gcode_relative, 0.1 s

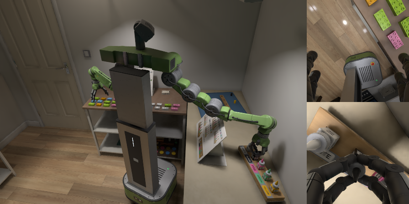R 86 -798 98, 0 0 -100, -34 -94 0, 0, tips 19 -9 145, 18 6 145, -18 6 144, -18 -10 145. L 76 543 187, 0 0 -100, 96 -30 0, 126, tips 18 74 147, 18 -74 147, -18 -74 147, -18 74 147. Base. Camera -957 -690 1061, 72 45 -54, 50 -86 -5

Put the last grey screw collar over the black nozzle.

T1 G91 G1 X0.0 Y0.0 Z0.0 A0.0 B0.0 C0.0 S0.7
T1 M100 (thumb) 0.0 -3.3 1.2
T1 M100 (index) 0.0 4.3 1.2
T1 M100 (middle) 0.0 4.3 1.3
T1 M100 (ring) 0.0 -4.3 1.3
